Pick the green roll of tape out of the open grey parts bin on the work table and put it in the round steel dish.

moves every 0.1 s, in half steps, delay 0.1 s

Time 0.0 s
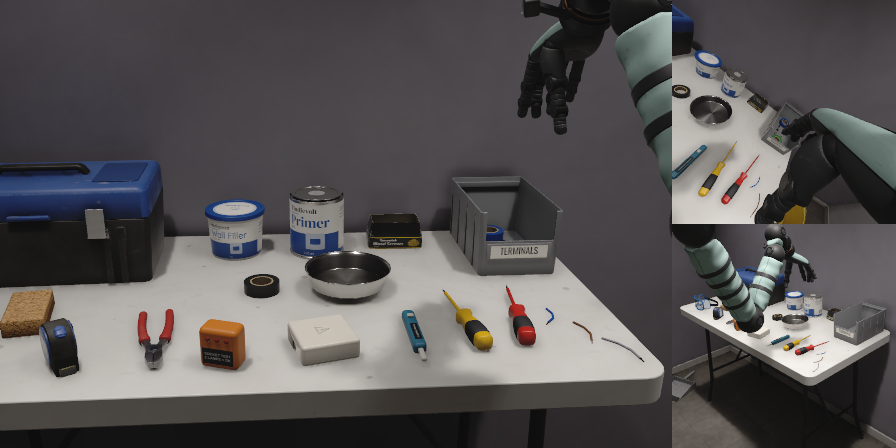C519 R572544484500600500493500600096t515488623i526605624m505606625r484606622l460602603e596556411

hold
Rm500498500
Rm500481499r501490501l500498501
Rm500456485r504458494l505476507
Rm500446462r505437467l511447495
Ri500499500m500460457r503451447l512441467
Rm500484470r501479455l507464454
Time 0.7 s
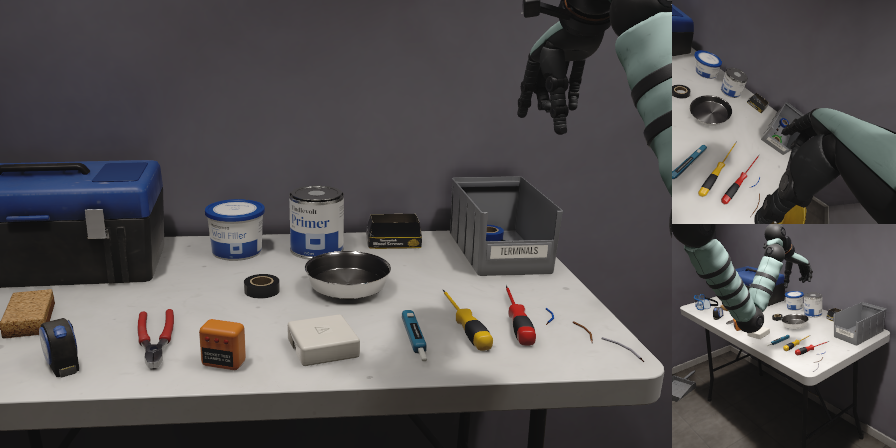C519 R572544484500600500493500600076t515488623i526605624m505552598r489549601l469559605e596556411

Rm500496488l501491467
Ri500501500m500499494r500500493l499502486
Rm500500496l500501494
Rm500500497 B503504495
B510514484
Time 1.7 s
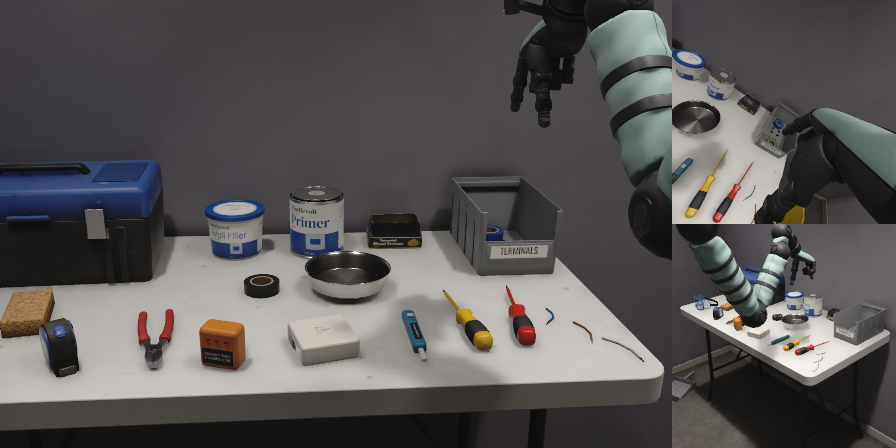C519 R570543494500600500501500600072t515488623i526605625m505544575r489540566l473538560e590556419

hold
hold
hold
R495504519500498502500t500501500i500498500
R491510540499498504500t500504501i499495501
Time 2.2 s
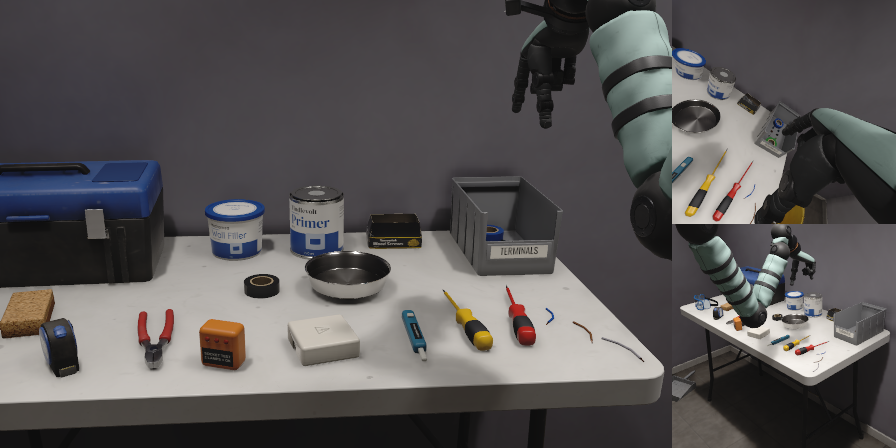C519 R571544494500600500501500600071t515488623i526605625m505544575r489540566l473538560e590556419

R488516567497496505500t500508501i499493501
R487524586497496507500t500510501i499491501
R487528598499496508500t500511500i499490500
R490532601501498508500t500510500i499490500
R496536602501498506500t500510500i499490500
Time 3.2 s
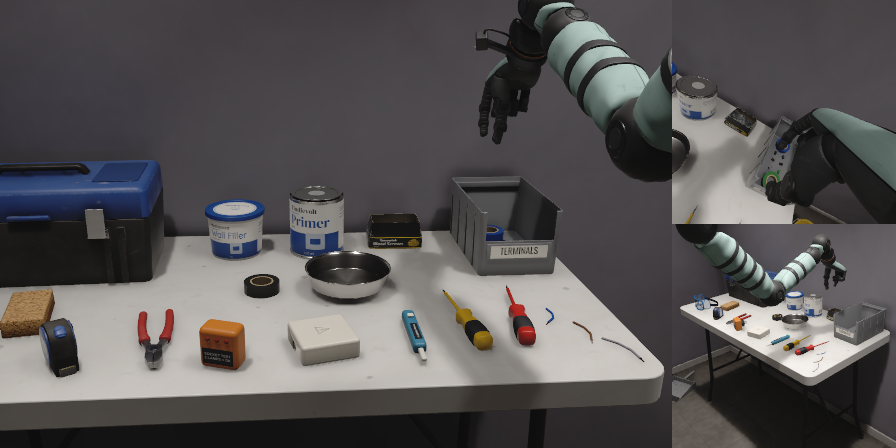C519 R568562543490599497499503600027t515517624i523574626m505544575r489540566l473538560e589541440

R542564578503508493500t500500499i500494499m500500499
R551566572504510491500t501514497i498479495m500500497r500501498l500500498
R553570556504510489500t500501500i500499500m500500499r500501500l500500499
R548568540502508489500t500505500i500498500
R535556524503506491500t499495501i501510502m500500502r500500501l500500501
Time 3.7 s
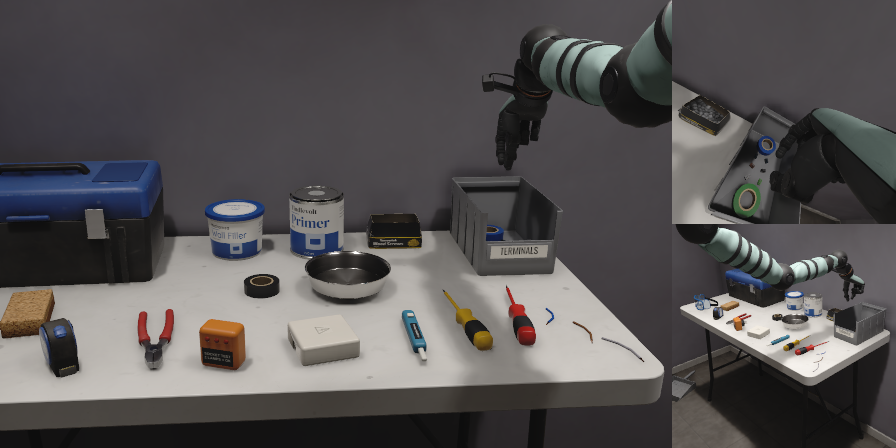C519 R581580562497600499507501600012t516526623i522564624m505544573r489540566l473538559e590528451

R519538513m500500501
R507522503502502498500
hold
hold
hold
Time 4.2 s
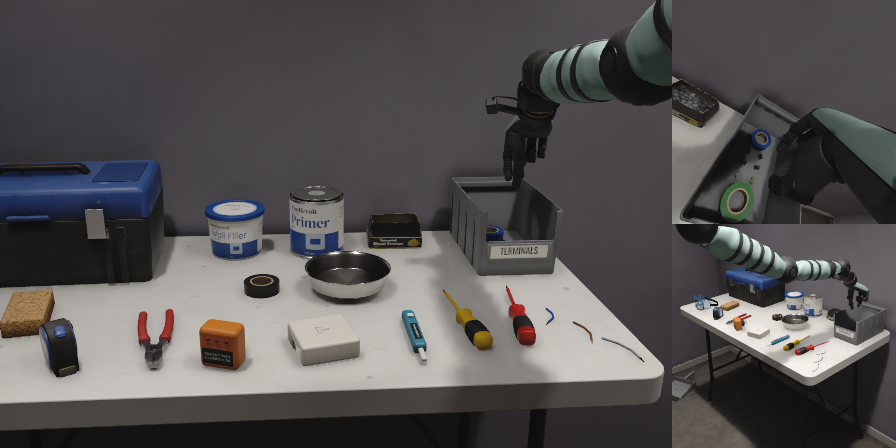C519 R585587564500600500509500600019t515523624i523570625m505543574r489540566l473538560e591523455

R499508496
R499516494
R497520492
R497516494
hold
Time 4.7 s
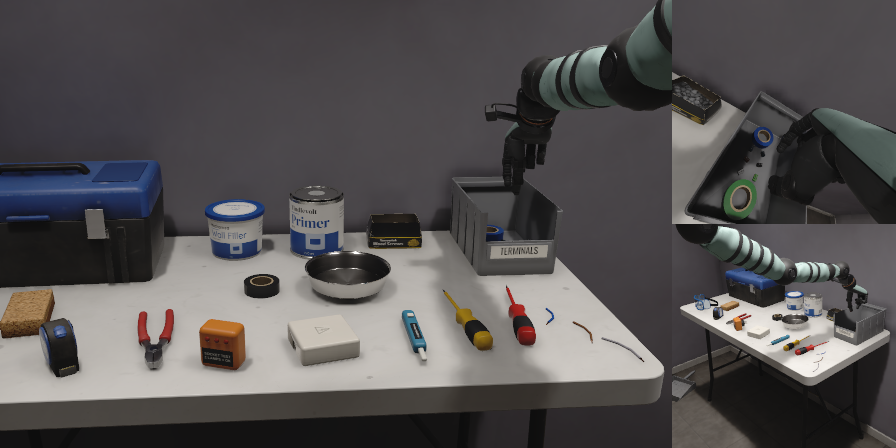C519 R584590563500600500509500600019t515523624i523570625m505543574r489540566l473538560e590524454

hold
hold
R500500500
hold
R500508500e500508500
R500522500e500522500
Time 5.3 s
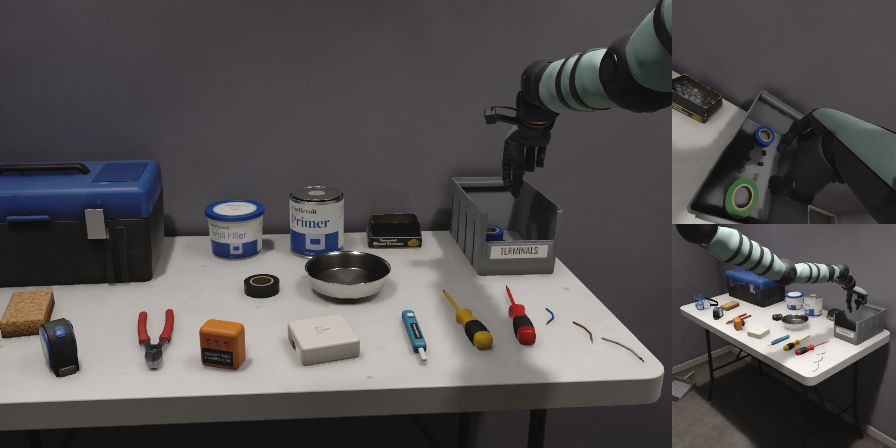C519 R584591563500600500509500600019t515523624i523570625m505543574r489540566l473538560e590524454

R500536500e500534500
R500546500e500538502
R500550500e498536502
R500544500e500536502
R500538500e500538500
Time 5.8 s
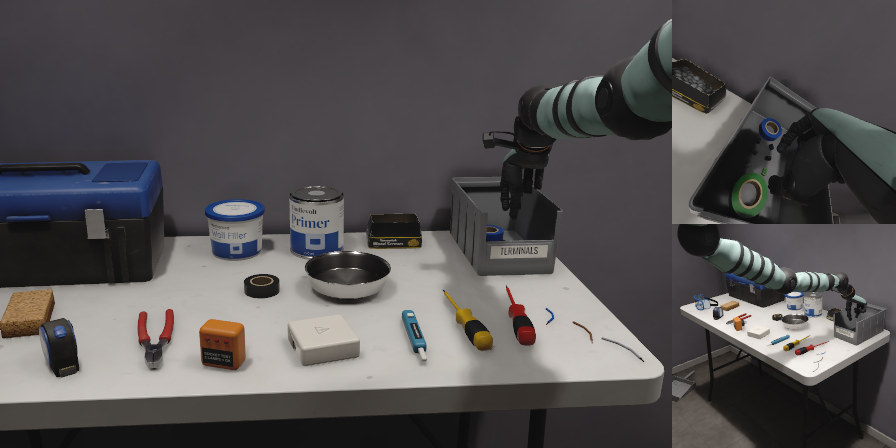C519 R584602562500600500509500600019t515523624i523570625m505543574r489540566l473538560e590533454

R500538500e500538500
R500538500e500538500
R500538500e500538500
R500536502e500538500
R500536500e500540500
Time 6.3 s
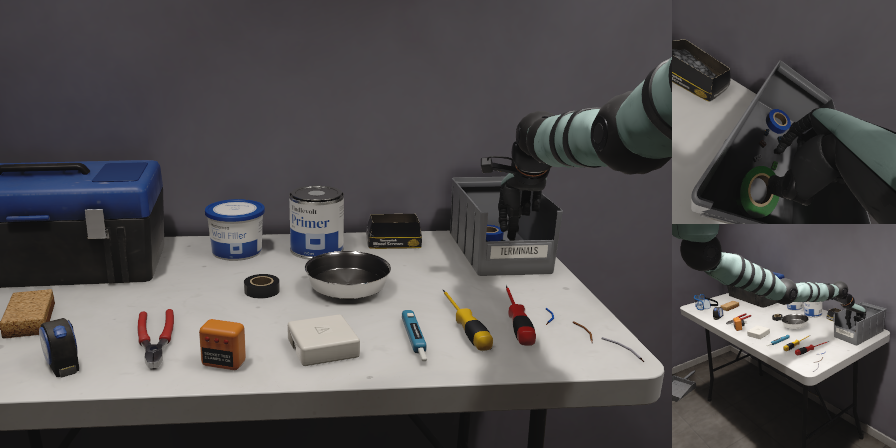C519 R584613563500600500509500600019t515523624i523570625m505543574r489540566l473538560e590543454

R500532500e500542498
R500520500e499538496
hold
hold
R500500500
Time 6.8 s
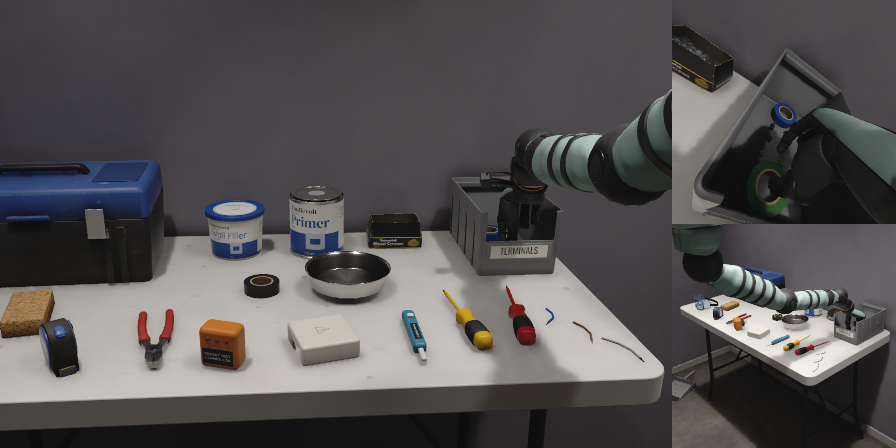C519 R584618563500600500509500600019t515523624i523570625m505543574r489540566l473538560e590552454

hold
hold
R500504500
R500508500
R500508500
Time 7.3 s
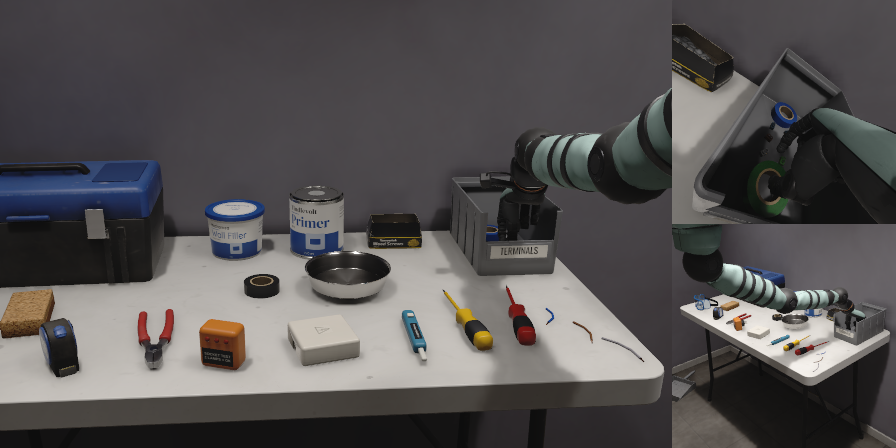C519 R584619562500600500509500600019t515523624i523570625m505543574r489540566l473538560e590552454

R500508500
R500510500
R500512500
R500510500
R502512498
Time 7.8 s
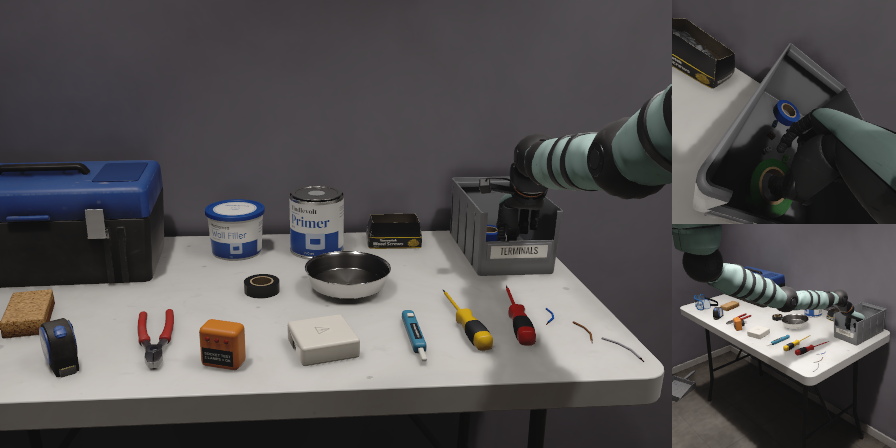C519 R584621563500600500509500600019t515523624i523570625m505543574r489540566l473538560e590551455

R502512498
R500510500
R500506502
hold
R500500500
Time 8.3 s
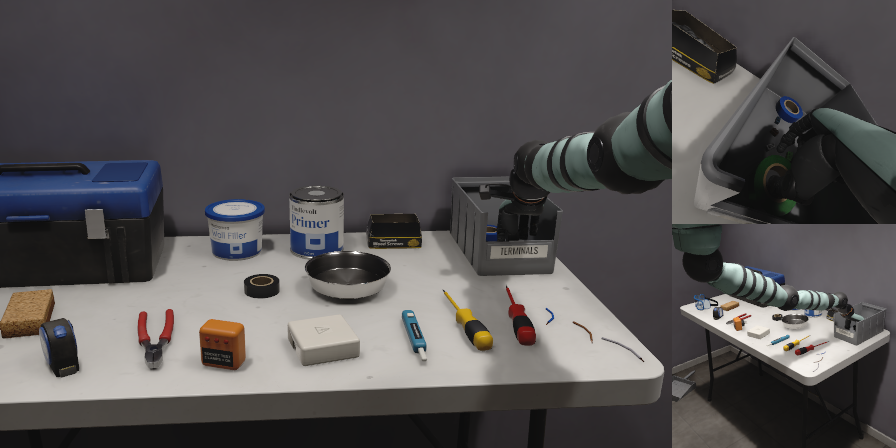C519 R584624562500600500509500600019t515523624i523570625m505543574r489540566l473538560e590549456

hold
hold
Rt500502500i500497500
Rt500504500i499495500
hold
Rt500503500i499495500
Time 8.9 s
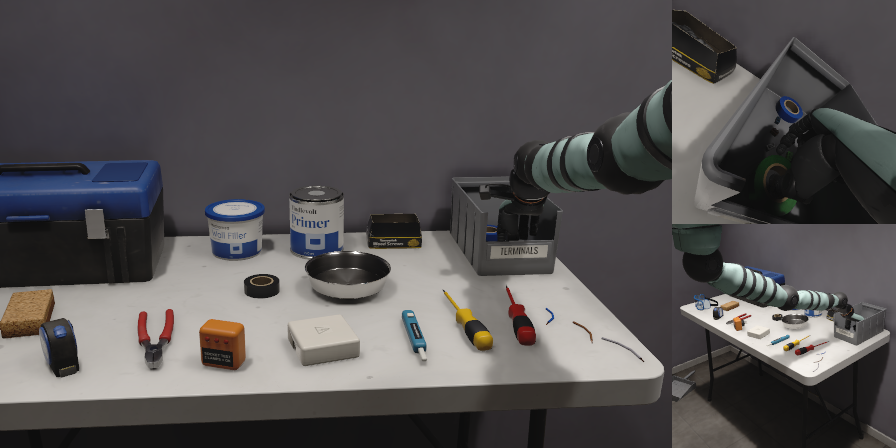C519 R584624562500600500509500600015t515525624i522567626m505543574r489540566l473538560e590550456

Rt500503500i499495500
Ri500495500
Rt500503500i499495500
Rt500503500i499495500
Rt500503500i499495500
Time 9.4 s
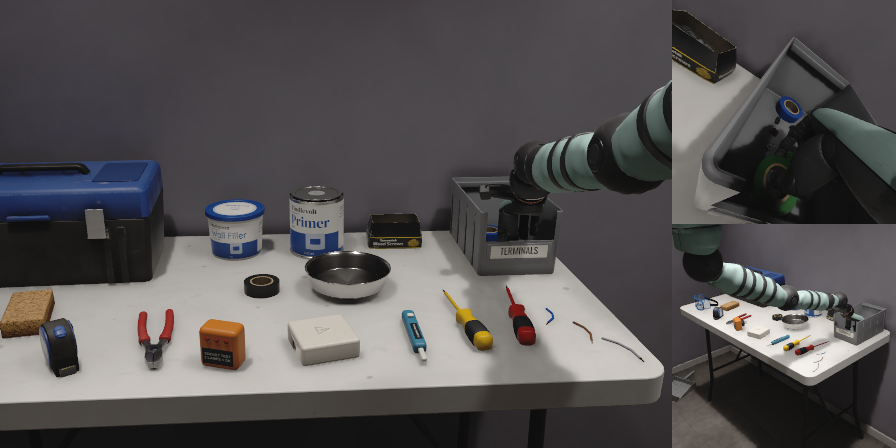C519 R584624562500600500509500600007t515529624i522559626m505543574r489540566l473538560e590550456

Rt500503501i499494500
Rt500504501i499494500
Rt501502499i500496498
Rt501509496i499491495m500500498r500500498l500500498
Rt502516494i499485492m500500497r500500497
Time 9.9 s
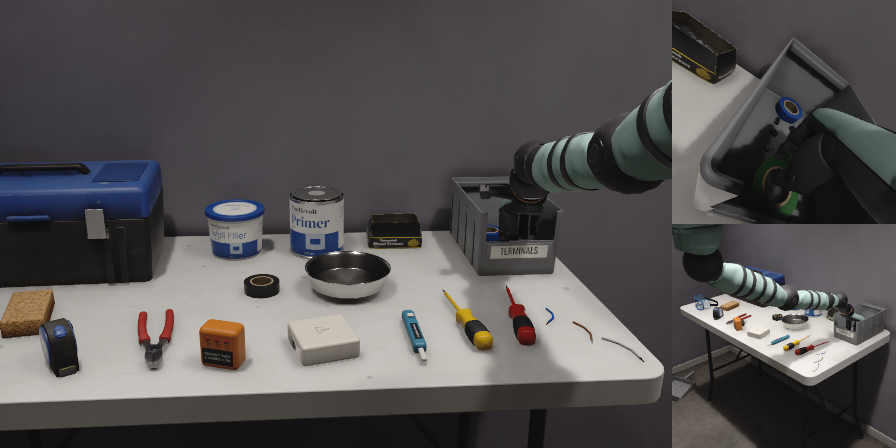C519 R584624562500600500509500600003t515531625i521555626m505543574r489540566l473538559e590550456

R500496500t502517494i499485493m500500497r500500497l500500497
R500484502m500500497r500500497
R500466502m500500497r500500497l500500498
R500442500i499485493m500500497r500500497l500500498
R500420498m500500497r500500497l500500498
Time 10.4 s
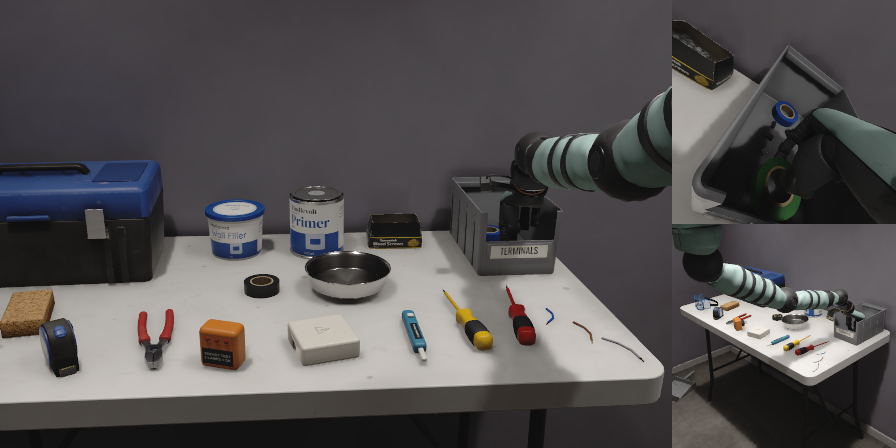C519 R584618563500600500509500600001t513533623i521554625m505544569r489541561l473538556e590551455

R498404498
R487400498500498500500t504515495m500500497r500501497l500501498
R468406492500496500500
R444422482498492498500m500500497l500501498
R422448473498488498500m500501498r500501499l500501498
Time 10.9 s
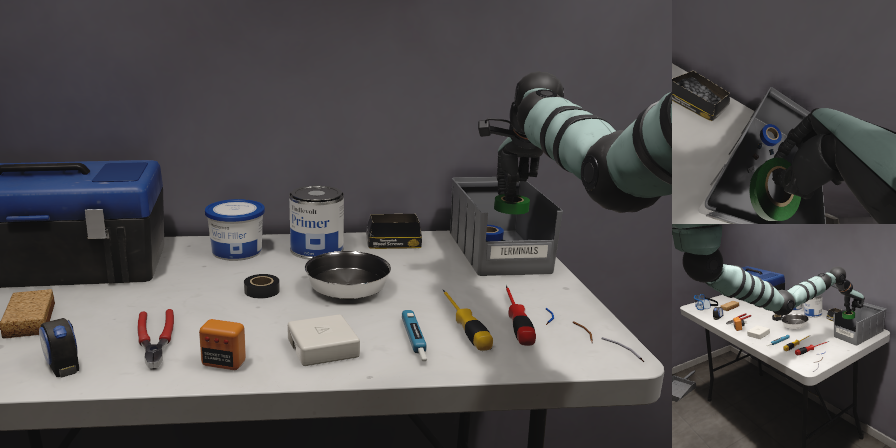C519 R580593561500600501507499600001t513533623i521554625m505544565r488541557l473539553e588554452

R407472470500486500500
R403494467500486500500
R401506467498484500500
R401516467498484500500
R403524469500486500500
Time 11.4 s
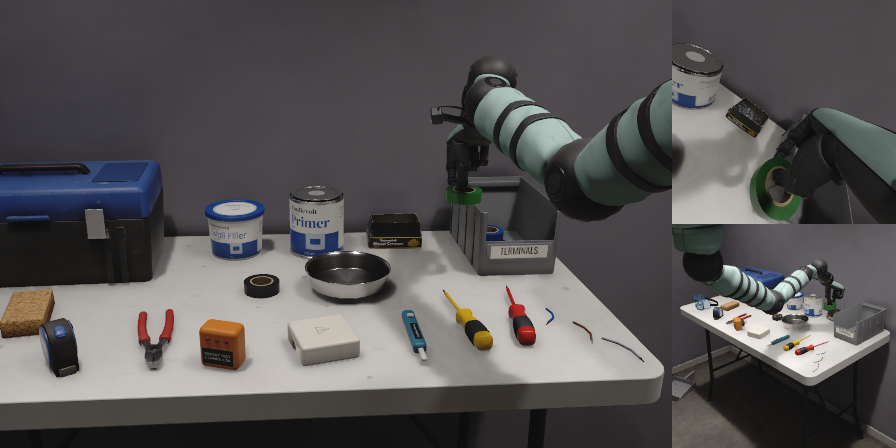C519 R554589552500600500493500600001t514533623i521554625m505545563r488542556l472540551e576556449

R403530469500486500500
R405532468500486500500t505516495r500501500l500501500
R407534468500486500500
R409540468500486500500
R411544469500486500500
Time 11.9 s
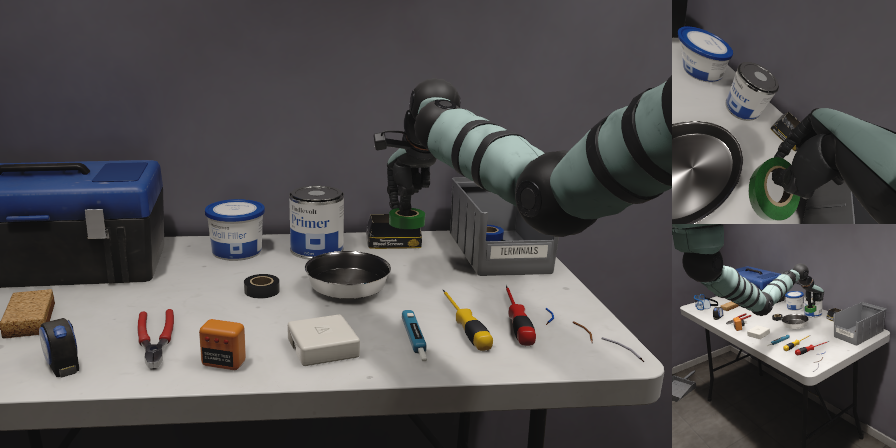C519 R528598543500600500480500598001t514533623i521554625m505545563r488543556l472540551e566558443

R414546471500486502500
R420544474500486502500
R435540477500490500500
R455530486500494500500
R474518492500496502500
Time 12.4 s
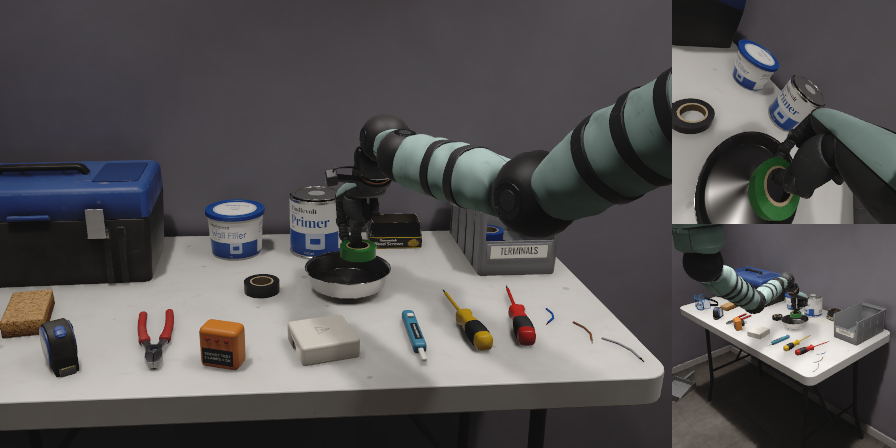C519 R507609536501600500469500595001t514533624i521554625m505545563r488543556l472540551e558557439

R491506497
hold
hold
hold
hold
R500510500
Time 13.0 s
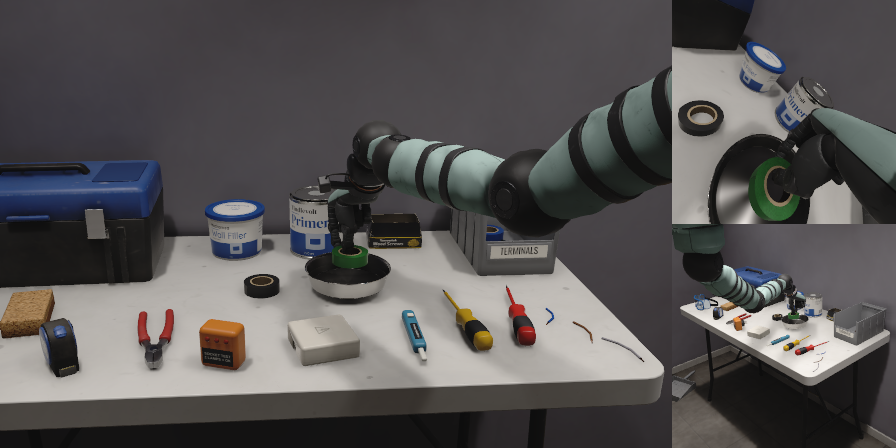C519 R505611535500600500468500595001t514533624i521554625m505545563r488543556l472540551e557557439

R500522500
R502530500
R500532502
R500530500
R500524500
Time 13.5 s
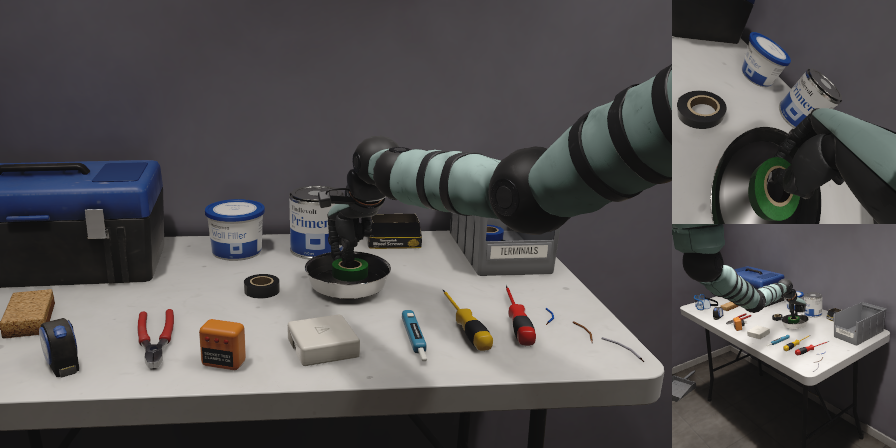C519 R505618535500600500468500595001t514533624i521554625m505545563r488543556l472540551e557556439

R502520500
R500514500
R500508500
hold
hold
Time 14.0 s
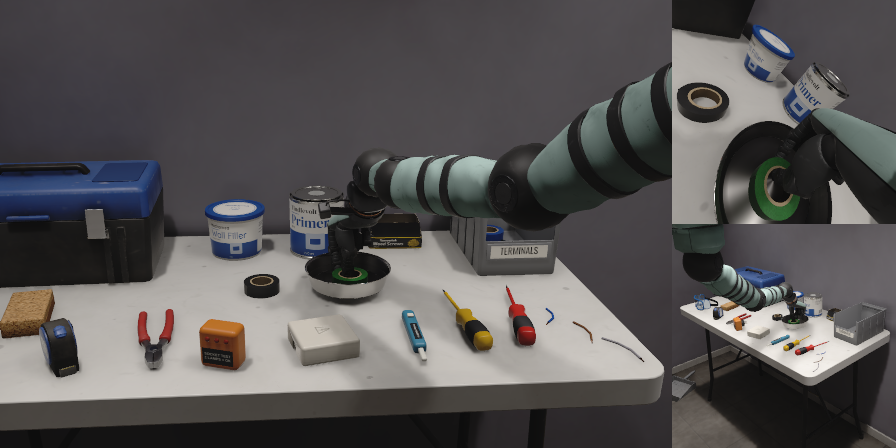C519 R505622535500600500468500595001t514533623i521554625m505545563r488543556l472540551e557556440

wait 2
R500500500t502508498i499492497
R500498500t501500500i500499500
Rt500499500i500501500
R500498500
R500496500t500500499i500501500
R500492500t500499500i500501500
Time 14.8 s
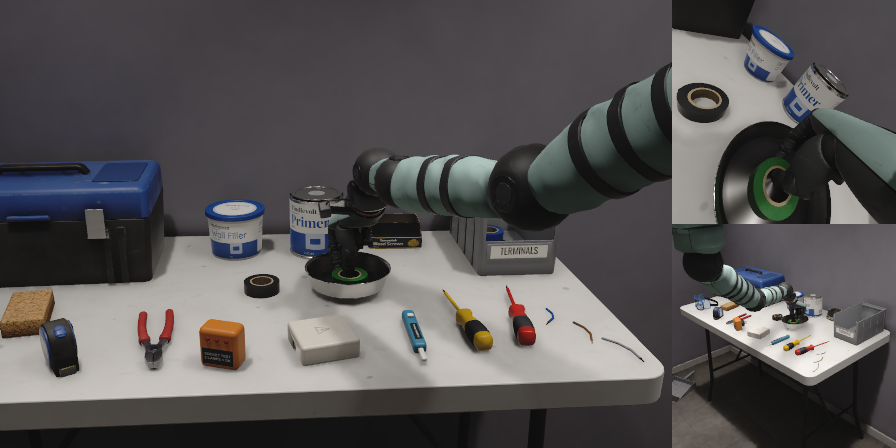C519 R505621535500600500468500595005t514531624i521556625m505545563r488543556l472540551e557556440

R500482500t500495500i500505500m500500501
R500466500t500491501i501511500m500499505r500498504l500498504
R500438498t500489500i501514500m500498507r500497507l500499504
R501414496t501489500i502514500m500499507r500497507l500499504
R505404493t501489500i501512500m500500506r500499505l500499504
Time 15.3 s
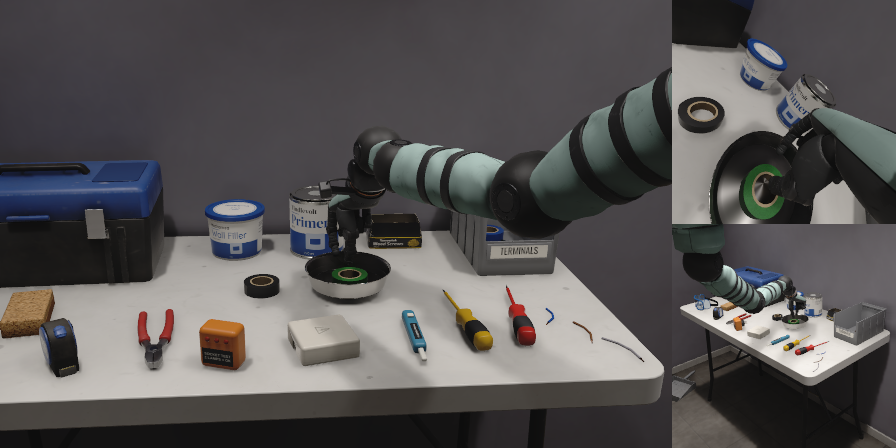C519 R505610535500600500468499595020t514521624i522569625m505543569r489541561l473539555e557557439

R508410488i501508500r500500503l500499504
R506432487t500497500l500499503
R504456487i500502500r500500501
R503480493t500501500m500500501
hold
